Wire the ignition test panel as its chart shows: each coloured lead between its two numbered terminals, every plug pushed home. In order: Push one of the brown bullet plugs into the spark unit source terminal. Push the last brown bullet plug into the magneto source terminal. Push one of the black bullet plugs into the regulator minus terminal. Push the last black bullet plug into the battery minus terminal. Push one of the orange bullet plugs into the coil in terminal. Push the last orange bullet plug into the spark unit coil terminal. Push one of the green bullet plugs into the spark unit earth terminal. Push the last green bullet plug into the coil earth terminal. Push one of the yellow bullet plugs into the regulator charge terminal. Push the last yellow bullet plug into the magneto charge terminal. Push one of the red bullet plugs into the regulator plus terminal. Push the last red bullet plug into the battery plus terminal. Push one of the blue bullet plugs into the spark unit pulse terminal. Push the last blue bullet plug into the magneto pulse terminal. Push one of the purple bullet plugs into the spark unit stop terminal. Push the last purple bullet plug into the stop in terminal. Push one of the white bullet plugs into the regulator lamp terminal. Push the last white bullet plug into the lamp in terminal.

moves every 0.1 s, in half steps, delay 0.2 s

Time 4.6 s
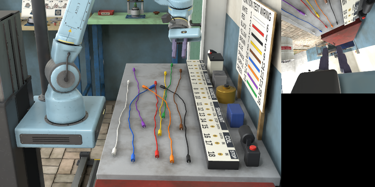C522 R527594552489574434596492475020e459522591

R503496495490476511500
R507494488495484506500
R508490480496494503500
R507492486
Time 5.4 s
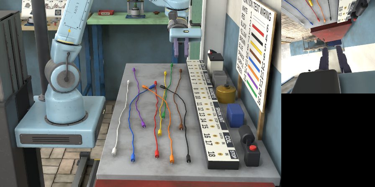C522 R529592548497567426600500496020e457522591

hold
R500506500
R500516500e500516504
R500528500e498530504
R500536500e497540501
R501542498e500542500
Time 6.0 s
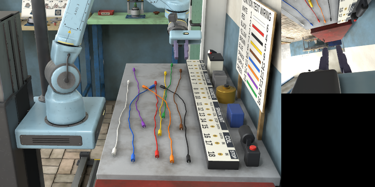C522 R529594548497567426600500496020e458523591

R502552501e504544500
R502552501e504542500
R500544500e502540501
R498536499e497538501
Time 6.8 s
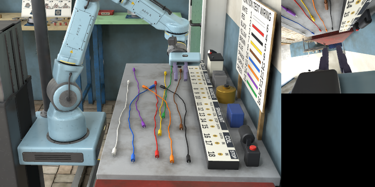C522 R529613548497567426600500496020e458541592

R500540500e500540500
R500538500e500540500
R500538500e498540499
R500542500e500540500
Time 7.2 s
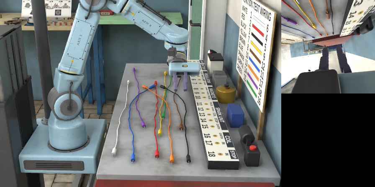C522 R529622548497567426600500496020e458550592

R500542500e500540500
R500538500e500540500
R500538500e500540500
R500538500e498540499
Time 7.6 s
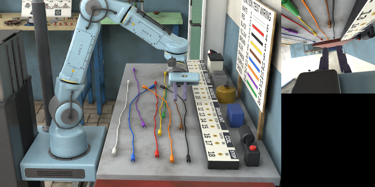C522 R529631548497567426600500496020e458559592

R500536500e498540499
R500532500e496538500
R500524500e496532500
hold
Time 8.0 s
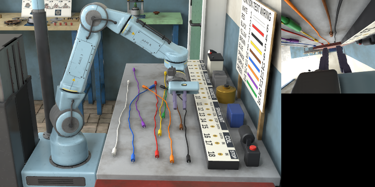C522 R529640548497567426600500496020e458568591

R500502500
hold
hold
hold
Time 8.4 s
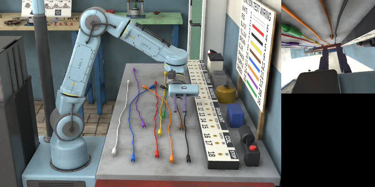C522 R529641548497567426600500496020e457572591

R501510485500502500500
R502518470500504500500
R503526461502506501500
R503528461502508501500
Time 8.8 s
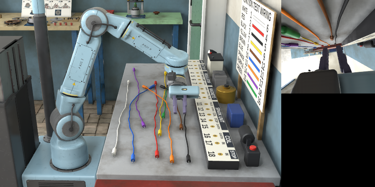C522 R529643546496567426600500495020e458572591

R503530468
R500528482501502498500
R499522493
R499514497
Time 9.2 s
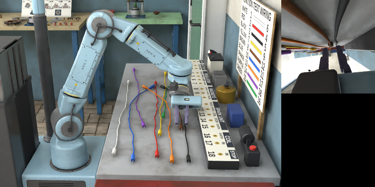C522 R530649539493567426600501490020e464574590

R498512499
hold
hold
hold
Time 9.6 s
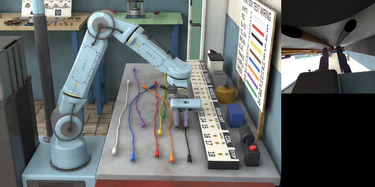C522 R530651538494567426600499490020e465574590

hold
hold
hold
R501510498500500504480
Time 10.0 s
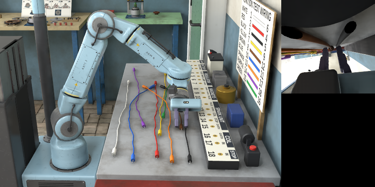C522 R530651538494567426600498490020e465574590

hold
hold
R494510499503502504500
hold
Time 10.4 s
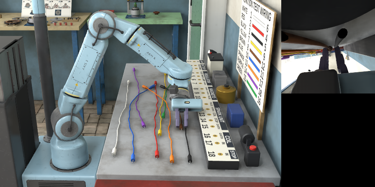C522 R531651538494566425600498491013e465574591

hold
R491506500
R490492502
R492476503504504502500
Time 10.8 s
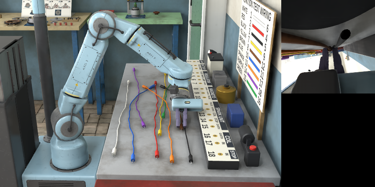C522 R531651538494567426600498491011e465574591

R498464504509510491500
R502462505516516483500
R501462507517518480500
R501464507518520478500
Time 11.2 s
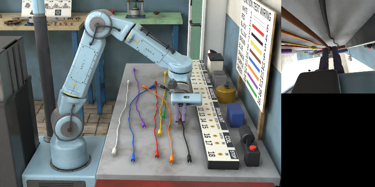C522 R530645539493571430599495485011e462573589

R501464507519522476500
R503464508521522477500
R502464510521522477500
R502464510519522476500
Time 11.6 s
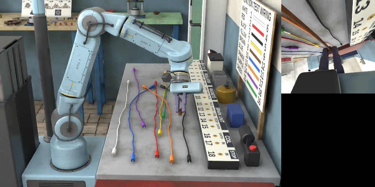C522 R530637541496581442593482468011e457571586

R502464510519522476500
R503464511522522475500
R502466513522522475500
R503468515519520476500
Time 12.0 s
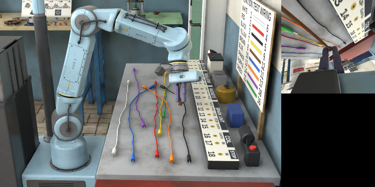C522 R531629543502590456582473450011e451569584

R503468520519522476500
R506470523521522477500
R505472525521520477500
R506476528519520476500
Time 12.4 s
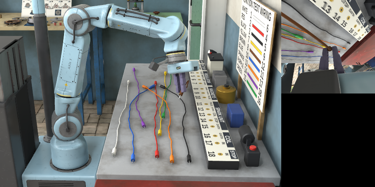C522 R531622547513594469567468432011e446568582

R506480532519522476500
R509486534521522477500
R513490536521522477500
R516494533521520477500
